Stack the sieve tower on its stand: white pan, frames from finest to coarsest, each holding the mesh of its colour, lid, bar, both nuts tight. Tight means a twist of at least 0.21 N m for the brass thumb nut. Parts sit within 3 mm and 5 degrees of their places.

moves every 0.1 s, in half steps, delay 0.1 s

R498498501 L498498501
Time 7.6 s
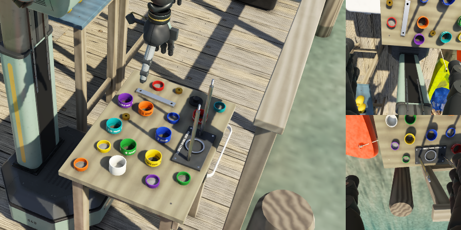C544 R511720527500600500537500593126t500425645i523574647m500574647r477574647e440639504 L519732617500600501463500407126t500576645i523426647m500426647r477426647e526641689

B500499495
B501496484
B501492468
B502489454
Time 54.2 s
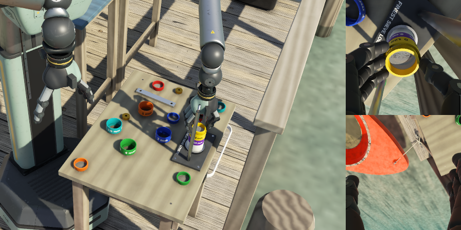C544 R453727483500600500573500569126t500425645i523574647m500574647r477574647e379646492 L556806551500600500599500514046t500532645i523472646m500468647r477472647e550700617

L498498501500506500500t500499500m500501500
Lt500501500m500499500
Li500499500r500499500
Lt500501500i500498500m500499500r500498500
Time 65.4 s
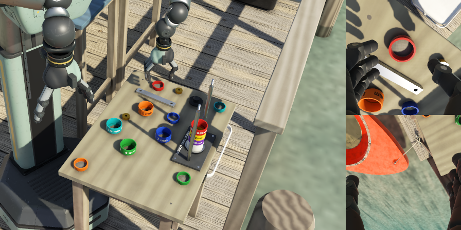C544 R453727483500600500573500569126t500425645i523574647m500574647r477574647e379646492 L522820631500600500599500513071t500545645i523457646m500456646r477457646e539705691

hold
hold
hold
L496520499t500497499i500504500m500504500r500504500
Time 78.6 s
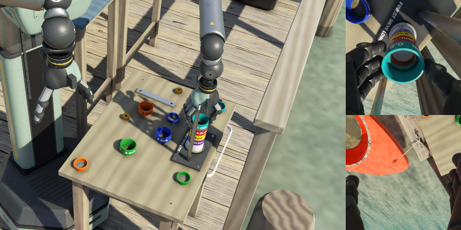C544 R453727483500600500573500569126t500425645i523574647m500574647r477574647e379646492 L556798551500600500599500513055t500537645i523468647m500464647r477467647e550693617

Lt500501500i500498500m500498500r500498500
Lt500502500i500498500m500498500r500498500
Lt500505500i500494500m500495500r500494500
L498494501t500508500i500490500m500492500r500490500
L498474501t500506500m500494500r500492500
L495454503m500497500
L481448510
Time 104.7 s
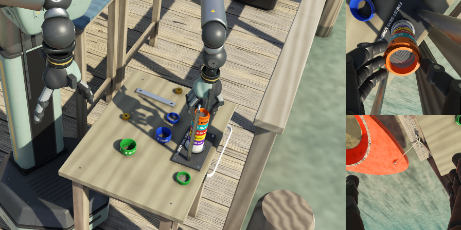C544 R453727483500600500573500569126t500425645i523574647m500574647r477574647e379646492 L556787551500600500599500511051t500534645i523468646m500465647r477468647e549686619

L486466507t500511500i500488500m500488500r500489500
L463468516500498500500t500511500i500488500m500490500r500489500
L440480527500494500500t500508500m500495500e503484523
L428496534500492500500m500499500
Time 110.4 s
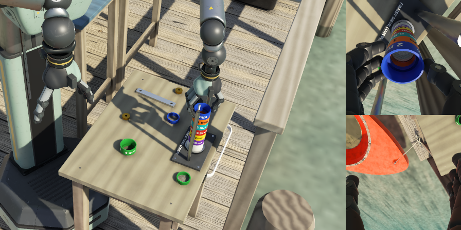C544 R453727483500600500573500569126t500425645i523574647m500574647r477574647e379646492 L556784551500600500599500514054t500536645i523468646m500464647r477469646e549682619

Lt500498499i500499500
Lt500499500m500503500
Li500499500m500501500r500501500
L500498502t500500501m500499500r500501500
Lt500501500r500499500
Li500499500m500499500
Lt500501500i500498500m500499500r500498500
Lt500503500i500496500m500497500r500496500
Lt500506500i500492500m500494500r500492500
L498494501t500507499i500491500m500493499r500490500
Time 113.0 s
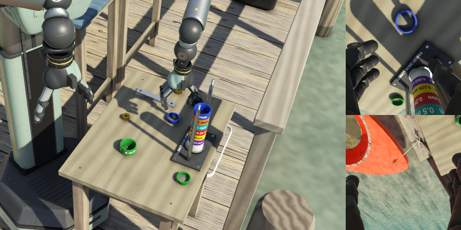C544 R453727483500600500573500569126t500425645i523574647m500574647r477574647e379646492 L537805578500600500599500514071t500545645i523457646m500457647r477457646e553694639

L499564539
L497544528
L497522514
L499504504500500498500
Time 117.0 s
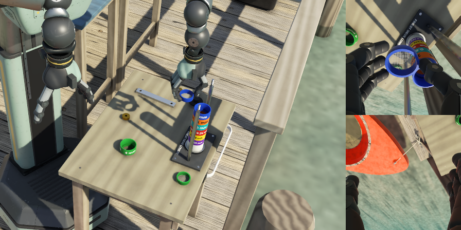C544 R453727483500600500573500569126t500425645i523574647m500574647r477574647e379646492 L543775559500600500599500513045t500531645i523472647m500468647r477471646e550678629

L560494463t500499500m500503500e492502457
L547500474
L526502488
hold
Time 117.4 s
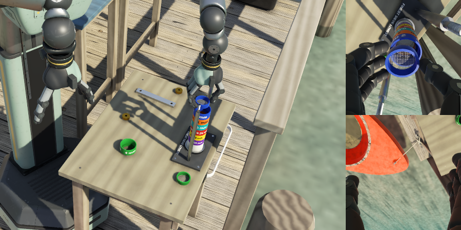C544 R453727483500600500573500569126t500425645i523574647m500574647r477574647e379646492 L555773550500600500599500514046t500531645i523472647m500468647r477471646e548676621

hold
hold
hold
hold
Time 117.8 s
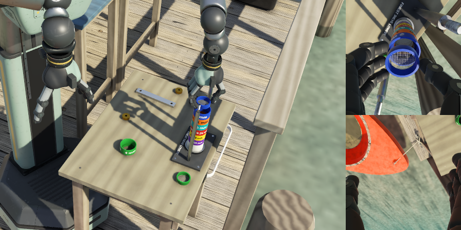C544 R453727483500600500573500569126t500425645i523574647m500574647r477574647e379646492 L555774551500600500599500514046t500531645i523472647m500468647r477471646e548677620

hold
L499498504
L499498504
hold
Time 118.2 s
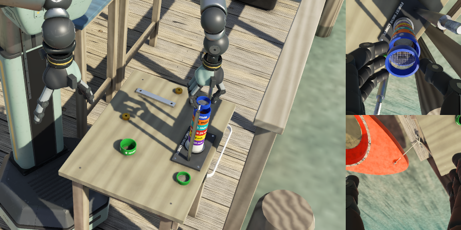C544 R453727483500600500573500569126t500425645i523574647m500574647r477574647e379646492 L556774551500600500599500514046t500531645i523472647m500468647r477471646e548677621

hold
L501510502
L503522503
L501524502
L500518502
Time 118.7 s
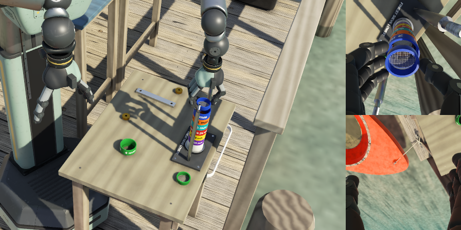C544 R453727483500600500573500569126t500425645i523574647m500574647r477574647e379646492 L556776551500600500599500513046t500531645i523472647m500468647r477471646e548678620

L498514501
L498510501
hold
hold
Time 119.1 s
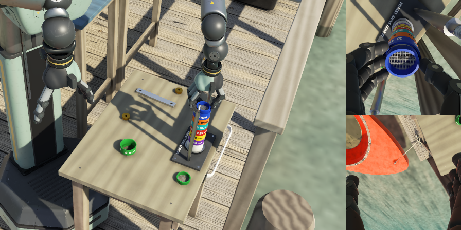C544 R453727483500600500573500569126t500425645i523574647m500574647r477574647e379646492 L556780551500600500599500514046t500531645i523472647m500468647r477471646e548680620

hold
L500502502500502500500m500502500
L500502502500506500500t500499500m500501500
L497500503t500501500m500499500
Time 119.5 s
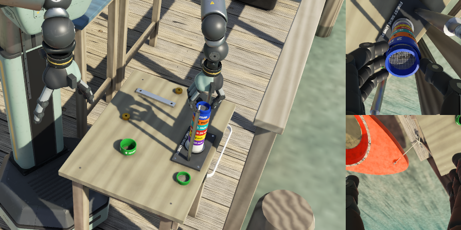C544 R453727483500600500573500569126t500425645i523574647m500574647r477574647e379646492 L556780551500600500599500513046t500532646i523472647m500468647r477471646e548680620

Li500499500r500499500
Lt500501500i500498500m500499500r500498500
Lt500502500i500498500m500498500r500498500
Lt500504500i500496500m500496500r500496500
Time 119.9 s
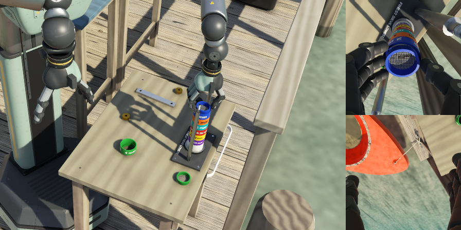C544 R453727483500600500573500569126t500425645i523574647m500574647r477574647e379646492 L556780551500600500599500511048t500533646i523470647m500467647r477470646e549680620

L498498501t500507500i500493500m500492500r500493500
L494482501t500509500i500490500m500488500r500490501
L484468498t500510500i500488500m500489500r500488501
L462470497t500511499i500488500m500490500r500488500
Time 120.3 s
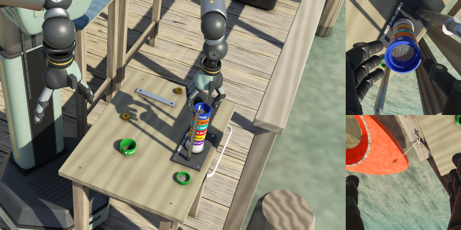C544 R453727483500600500573500569126t500425645i523574647m500574647r477574647e379646492 L555778551500600500599500511064t500540646i523462647m500458647r477462647e548680620

L438480494m500495500
L418490491500498500500m500498500e492490482
L407502486t500503500
L407522486
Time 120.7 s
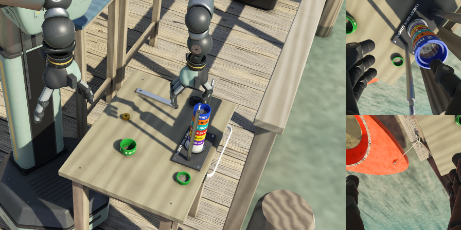C544 R453727483500600500573500569126t500425645i523574647m500574647r477574647e379646492 L541774549500600500599500512079t500548645i523453647m500452647r477453647e547677619

L410544489
L418560491
L426568491500498500500
L432574492
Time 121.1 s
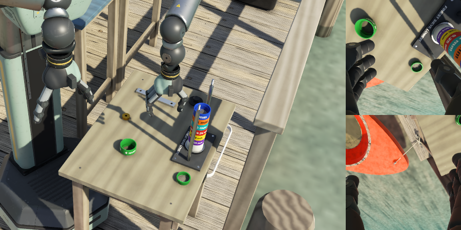C544 R453727483500600500573500569126t500425645i523574647m500574647r477574647e379646492 L522785546500600500599500512080t500550645i523453647m500452647r477452646e546682611

L434578493e485548451
L438578494e482546453
L440578494
L440578494
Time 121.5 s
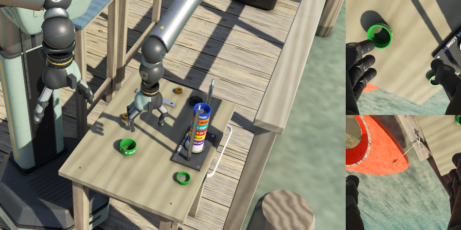C544 R453727483500600500573500569126t500425645i523574647m500574647r477574647e379646492 L509800545500600500599500513080t500550645i523453647m500452647r477452646e542692600

L446572493
L454560495498498500500
L467542498
L481522502
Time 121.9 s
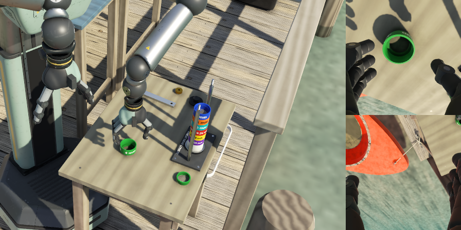C544 R453727483500600500573500569126t500425645i523574647m500574647r477574647e379646492 L496817543500600500599500514080t500550645i523453647m500452647r477452646e537704591

hold
L501498502
hold
hold
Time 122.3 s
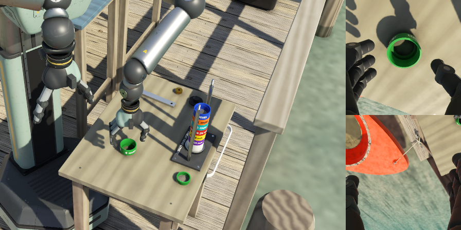C544 R453727483500600500573500569126t500425645i523574647m500574647r477574647e379646492 L495819543500600500599500514080t500550645i523453647m500452647r477452646e535707590

hold
hold
L501498504
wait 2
L500498502
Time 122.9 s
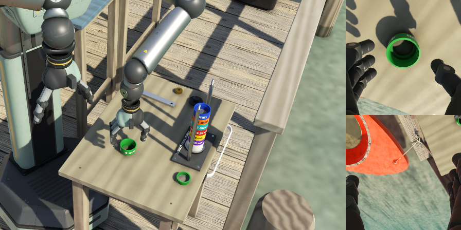C544 R453727483500600500573500569126t500425645i523574647m500574647r477574647e379646492 L495819543500600500599500514080t500550645i523453647m500452647r477452646e536706590

hold
L500508502t500496500i500503500m500503500r500504500
L499524504t500492500i500507500m500506500r500507500
L499532504t500489500i500510500m500509500r500510500
L501528502t500490500i500511500m500511500r500511500
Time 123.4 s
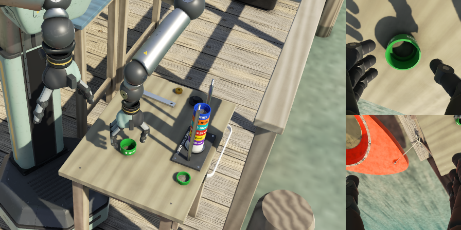C544 R453727483500600500573500569126t500425645i523574647m500574647r477574647e379646492 L495822543500600500599500514075t500547645i523455647m500454647r477455646e535708590

L501522504t500496500i500505500m500505500r500505500e495510495
L499518504t500496500i500505500m500505500r500505500
L500510502t500499500i500501500m500501500r500501500
Lt500494499i500503499m500503499r500503500
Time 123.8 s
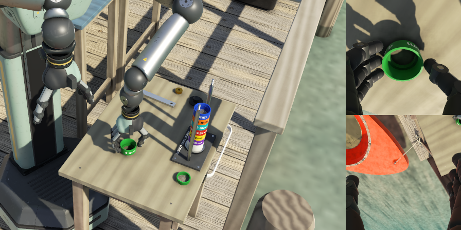C544 R453727483500600500573500569126t500425645i523574647m500574647r477574647e379646492 L496827543500600500599500514058t500539645i523464647m500463647r477464647e534711589

Lt500497500i500501500m500503500r500501500
Lt500497500i500502500r500502500
Lt500493499i500504500m500505500r500504500
Lt500491498m500506499r500504499
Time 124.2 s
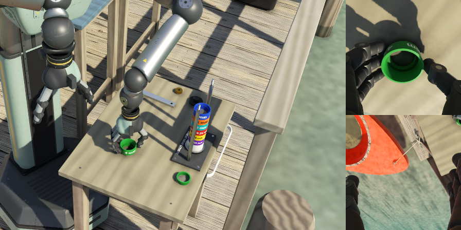C544 R453727483500600500573500569126t500425645i523574647m500574647r477574647e379646492 L496828543500600500599500514055t500536645i523466647m500464647r477466647e534712589

L502488500t500494499m500505499
L510468502i500502500r500502500
L523444506t500497500i500501500r500501500
L539426509t500498500m500505499
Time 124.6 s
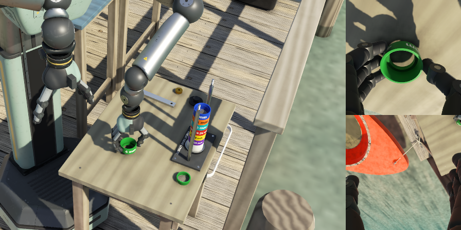C544 R453727483500600500573500569126t500425645i523574647m500574647r477574647e379646492 L496825543500600500599500514053t500534645i523470646m500463647r477469646e535710590

L551416510t500499500i500499500r500499500
L555416511m500504500e526436539
L559416512t500499500
L559416510i500499500
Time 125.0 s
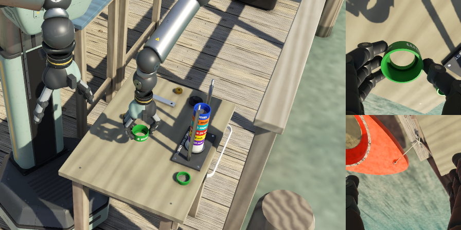C544 R453727483500600500573500569126t500425645i523574647m500574647r477574647e379646492 L507808545500600500599500514054t500535645i523470646m500464647r477469646e541697598

L557420509
L561420510t500499500
L563422511
L565422511
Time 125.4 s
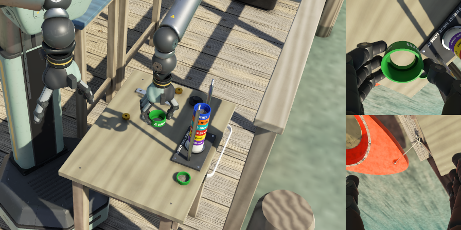C544 R453727483500600500573500569126t500425645i523574647m500574647r477574647e379646492 L518792546500600500599500514054t500536645i523469646m500464647r477468646e546685608

L569430512502500500500m500503499e502458533
L577438514i500499500e501464531
L585454514e502476527
L591474513m500503500e502490517
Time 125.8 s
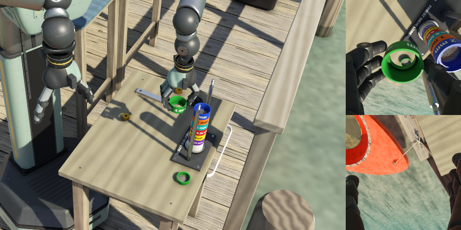C544 R453727483500600500573500569126t500425645i523574647m500574647r477574647e379646492 L534776548500600500599500514054t500536645i523469646m500464647r477468646e547677617

L583490513e502500509
L563498511e501504502
L539500507e500502498
L514500503
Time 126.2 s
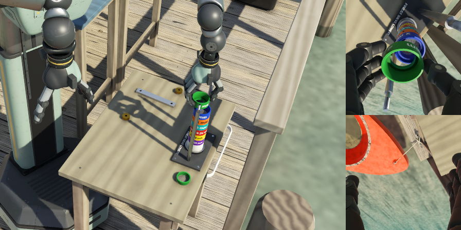C544 R453727483500600500573500569126t500425645i523574647m500574647r477574647e379646492 L553771550500600500599500514054t500536645i523468646m500464647r477468646e547675621

hold
hold
hold
hold
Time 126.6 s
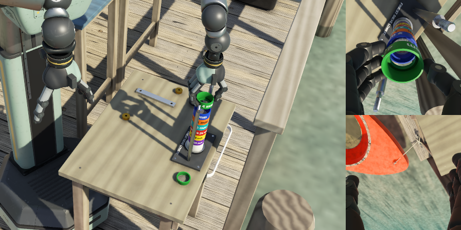C544 R453727483500600500573500569126t500425645i523574647m500574647r477574647e379646492 L556771551500600500599500514054t500536645i523468646m500464647r477468646e548675621

hold
L496498501
hold
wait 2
L500510502
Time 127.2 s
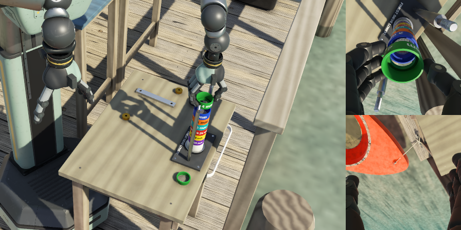C544 R453727483500600500573500569126t500425645i523574647m500574647r477574647e379646492 L556771551500600500599500514054t500536645i523468646m500464647r477468646e548675621

L499522504
L499524504
L499518504
L500514502
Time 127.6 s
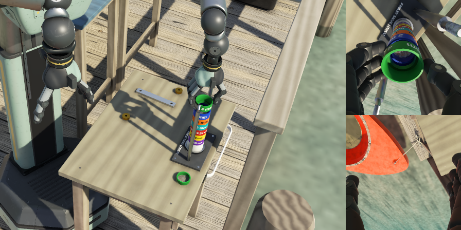C544 R453727483500600500573500569126t500425645i523574647m500574647r477574647e379646492 L556775551500600500599500514054t500536645i523468646m500464647r477468646e548677620

L498512501
L498508501
L500502502
hold
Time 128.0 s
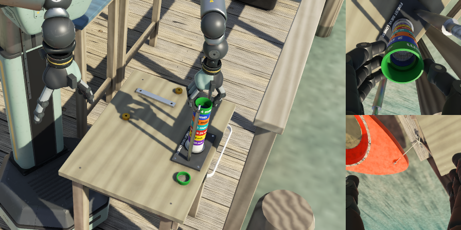C544 R453727483500600500573500569126t500425645i523574647m500574647r477574647e379646492 L556778551500600500599500514054t500536645i523468646m500464647r477468646e548679620

hold
Lm500502500
L500496502t500499500m500501500
Lt500501500m500499500
Li500499500r500499500
Lt500502500i500498500m500499500r500498500
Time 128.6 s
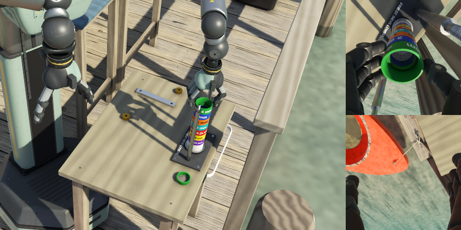C544 R453727483500600500573500569126t500425645i523574647m500574647r477574647e379646492 L556778551500600500599500514055t500536645i523468646m500463647r477468646e548679620

Lm500499500
Lt500504500i500496500m500497500r500496500
L498494501t500507500i500491500m500494500r500492500
L498476501t500507500i500490500m500493500r500490500
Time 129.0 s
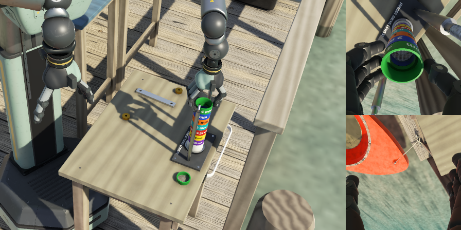C544 R453727483500600500573500569126t500425645i523574647m500574647r477574647e379646492 L556778551500600500599500514060t500539645i523465646m500461647r477465646e548679620

L496458499m500496500
L488452489500502500500
L480458473500506500500
L474480455500506500500
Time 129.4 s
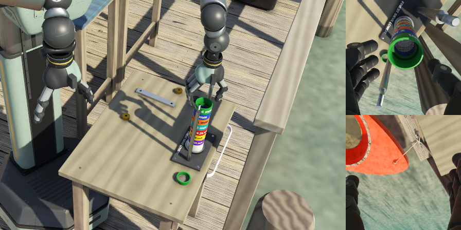C544 R453727483500600500573500569126t500425645i523574647m500574647r477574647e379646492 L555771550500600500599500513070t500544645i523457646m500456647r477457646e547675620

L471506440500504500500
L472530428e474520420
L475546422e467528412
L477556423
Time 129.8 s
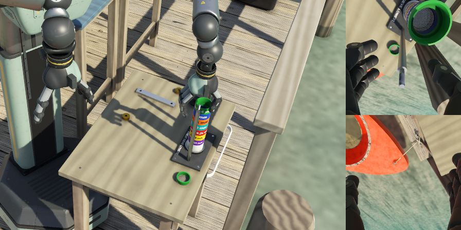C544 R453727483500600500573500569126t500425645i523574647m500574647r477574647e379646492 L549771537500600500600500510071t500545645i523457646m500456647r477457646e543676607

L480564429498498500500
L483574441498496500500
L486584454498494500500
L487594466498494500500
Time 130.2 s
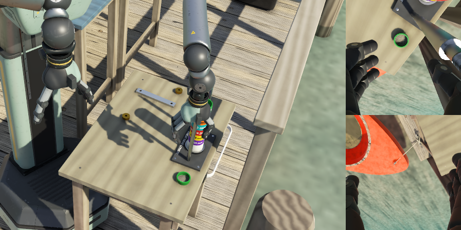C544 R453727483500600500573500569126t500425645i523574647m500574647r477574647e379646492 L545786521500600501599500511071t500545645i523457646m500456647r477457646e535686590

L491598479
L497596487499498498500
L504592491
L507572496
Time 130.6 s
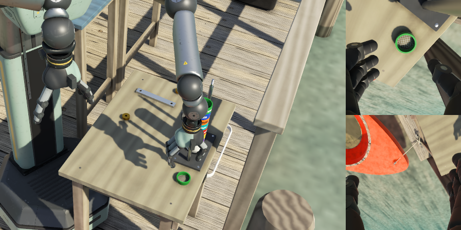C544 R453727483500600500573500569126t500425645i523574647m500574647r477574647e379646492 L543807514500600500599500515071t500545645i523457646m500456647r477457646e528703581

L508554500500502500500
L506526501
hold
hold
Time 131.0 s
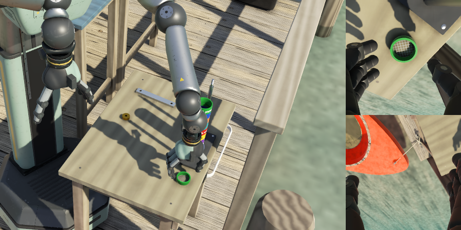C544 R453727483500600500573500569126t500425645i523574647m500574647r477574647e379646492 L545820513500600501599500514071t500545645i523457646m500456647r477457646e521713576

hold
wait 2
L499498506
hold
L501498506
